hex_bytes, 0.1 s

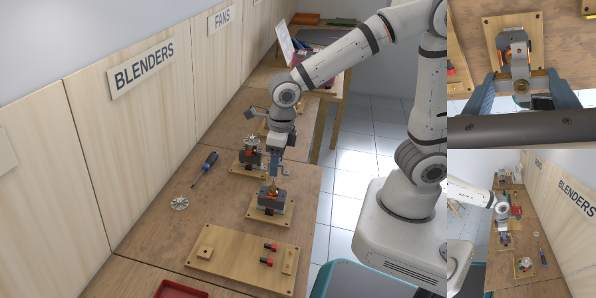R 148 531 733, 0 100 0, 33 0 94, 59. Camera 695, 0 55 84, 100 0 0

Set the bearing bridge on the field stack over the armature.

8008008008008008008CD
